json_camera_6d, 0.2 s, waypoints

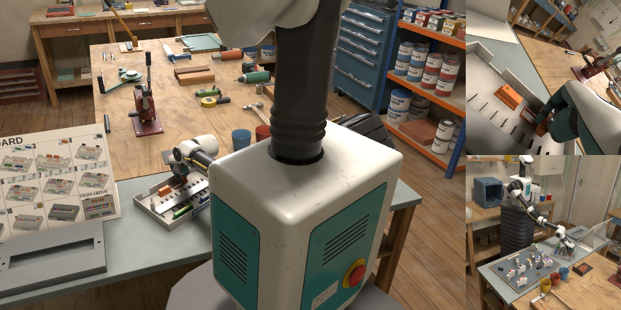R -184 83 1342, -4 74 67, -78 -44 45, 0, tips -5 45 118, 19 42 119, 6 45 62, -10 43 56, -22 42 51. Base. Camera 812, -1 -85 -53
{"arm": {"position": [-0.184, 0.083, 1.342], "rotation": [-0.626, 0.505, -0.594, -0.779, -0.441, 0.445], "gripper": 0.000, "thumb": [-0.005, 0.045, 0.118], "index": [0.019, 0.042, 0.119], "middle": [0.006, 0.045, 0.062], "ring": [-0.010, 0.043, 0.056], "little": [-0.022, 0.042, 0.051]}, "base": [0.000, 0.000, 0.000]}

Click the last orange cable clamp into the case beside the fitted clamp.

{"arm": {"position": [-0.184, 0.092, 1.348], "rotation": [-0.626, 0.505, -0.594, -0.779, -0.441, 0.445], "gripper": 0.000, "thumb": [0.017, 0.066, 0.111], "index": [0.021, 0.031, 0.112], "middle": [0.006, 0.045, 0.063], "ring": [-0.010, 0.044, 0.056], "little": [-0.021, 0.041, 0.051]}, "base": [0.000, 0.000, 0.000]}
